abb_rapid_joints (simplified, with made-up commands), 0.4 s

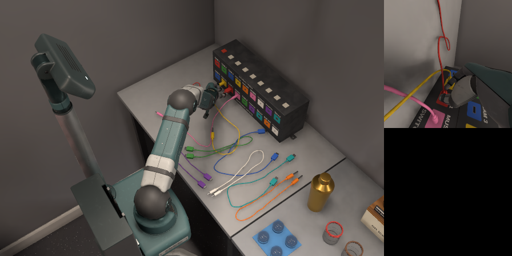R joints -40 64 79 -24 -66, 661 467 55, 80 -5 -59, 6 100 0, 6, tips 15 32 124, 15 63 125, 6 44 74. Torso joints 697. Base. Camera -114 -640 1497, 29 55 -78, 84 -53 -6
MoveAbsJ [-39.7,63.6,78.5,-23.9,-65.8], v10, fine, tool0;
g_MoveTo 6.4;
Set_thumb [14.7,31.9,124.3];
Set_index [15.2,63.0,125.2];
Set_middle [6.2,43.7,74.2];
Set_torso [696.7];
Set_base [0.0,0.0,0.0];

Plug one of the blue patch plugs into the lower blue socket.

MoveAbsJ [-40.9,59.8,84.2,-25.8,-65.9], v80, fine, tool0;
g_MoveTo 11.2;
Set_thumb [14.7,28.8,123.8];
Set_index [15.1,64.6,125.5];
Set_middle [6.1,43.6,74.2];
Set_base [-0.3,0.0,0.1];
